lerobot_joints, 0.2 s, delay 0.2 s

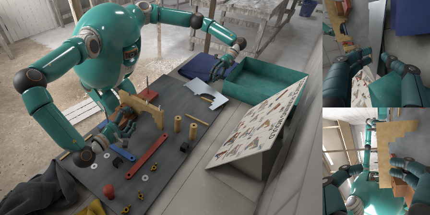R joints 40 100 -54 82 18 90 -129, 410 -386 126, 15 99 0, -1 0 -100, 48, tips 0 -33 130, 12 32 131, -12 32 131. L joints 98 51 -74 51 -34 83 78, 595 104 67, -29 -78 -55, 26 49 -83, 18, tips 0 18 146, 12 -17 146, -12 -17 147. Torso joints 379. Base. Camera 785 -827 686, -36 65 -67, 88 47 -2
{"right_j1.pos": 39.6, "right_j2.pos": 100.3, "right_j3.pos": -53.7, "right_j4.pos": 82.2, "right_j5.pos": 18.0, "right_j6.pos": 89.7, "right_j7.pos": -129.1, "right_grip.pos": 38, "right_thumb_x.pos": 0.0, "right_thumb_y.pos": -33.0, "right_thumb_z.pos": 129.6, "right_index_x.pos": 11.5, "right_index_y.pos": 31.7, "right_index_z.pos": 130.8, "right_middle_x.pos": -11.5, "right_middle_y.pos": 32.1, "right_middle_z.pos": 130.8, "left_j1.pos": 98.2, "left_j2.pos": 50.7, "left_j3.pos": -73.6, "left_j4.pos": 51.1, "left_j5.pos": -33.9, "left_j6.pos": 82.9, "left_j7.pos": 78.2, "left_grip.pos": 14, "left_thumb_x.pos": 0.0, "left_thumb_y.pos": 18.1, "left_thumb_z.pos": 145.5, "left_index_x.pos": 11.5, "left_index_y.pos": -16.6, "left_index_z.pos": 146.4, "left_middle_x.pos": -11.5, "left_middle_y.pos": -17.1, "left_middle_z.pos": 146.8, "t1.pos": 378.7, "forward.pos": 0.0, "left.pos": 0.0, "turn_left.pos": 0.0}

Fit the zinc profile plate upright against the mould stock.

{"right_j1.pos": 39.7, "right_j2.pos": 100.3, "right_j3.pos": -53.7, "right_j4.pos": 82.1, "right_j5.pos": 18.0, "right_j6.pos": 89.6, "right_j7.pos": -129.1, "right_grip.pos": 38, "right_thumb_x.pos": 0.0, "right_thumb_y.pos": -33.0, "right_thumb_z.pos": 129.5, "right_index_x.pos": 11.5, "right_index_y.pos": 31.6, "right_index_z.pos": 130.7, "right_middle_x.pos": -11.5, "right_middle_y.pos": 31.6, "right_middle_z.pos": 130.7, "left_j1.pos": 97.6, "left_j2.pos": 50.8, "left_j3.pos": -73.7, "left_j4.pos": 52.3, "left_j5.pos": -34.1, "left_j6.pos": 81.8, "left_j7.pos": 78.1, "left_grip.pos": 15, "left_thumb_x.pos": 0.0, "left_thumb_y.pos": 17.6, "left_thumb_z.pos": 145.7, "left_index_x.pos": 11.5, "left_index_y.pos": -17.7, "left_index_z.pos": 147.1, "left_middle_x.pos": -11.5, "left_middle_y.pos": -17.3, "left_middle_z.pos": 147.1, "t1.pos": 378.7, "forward.pos": -0.2, "left.pos": 0.0, "turn_left.pos": 0.0}
